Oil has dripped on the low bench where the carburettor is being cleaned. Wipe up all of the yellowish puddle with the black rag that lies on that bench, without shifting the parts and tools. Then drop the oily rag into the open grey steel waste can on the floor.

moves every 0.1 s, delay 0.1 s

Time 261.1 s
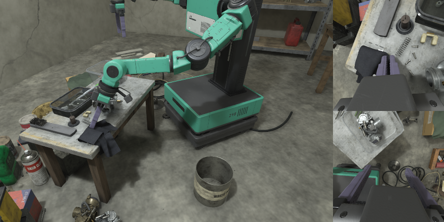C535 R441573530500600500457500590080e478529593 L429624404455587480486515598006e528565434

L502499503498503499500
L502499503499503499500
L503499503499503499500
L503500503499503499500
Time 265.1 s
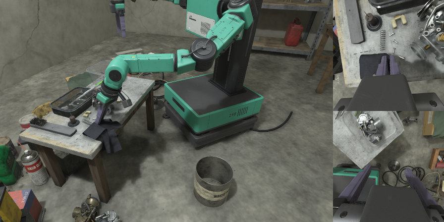C535 R441573530500600500457500590080e478529593 L434624411457590504541516590006e531563428

L500500501501508499500
hold
L501499500500502500500
hold
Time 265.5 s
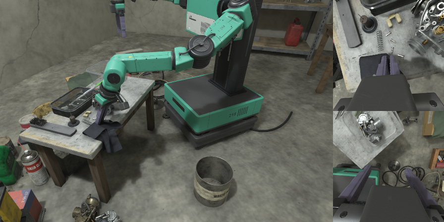C535 R441573530500600500457500590080e478529593 L434625411459591509550514585006e529561429

L500500500
hold
hold
hold
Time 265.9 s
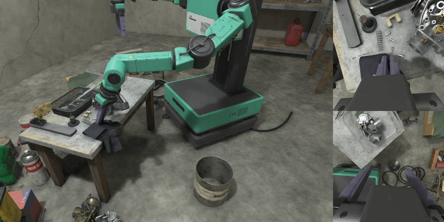C535 R441573530500600500457500590080e478529593 L434625411459591509551514585006e529561428

L502499501
L504499503
L505499503500499500500
L504499504
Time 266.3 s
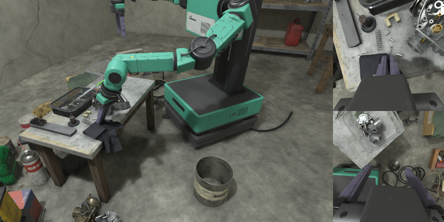C535 R441573530500600500457500590080e478529593 L435624412459591509550515585006e530562428

L504499503
L505500503
L506499502
L506499502
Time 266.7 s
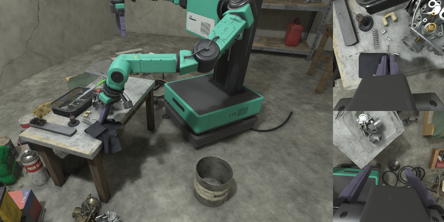C535 R441573530500600500457500590080e478529593 L437624413459591509550515585006e533563426

L506499502
L507499501500500499500
L507499501
L507499500
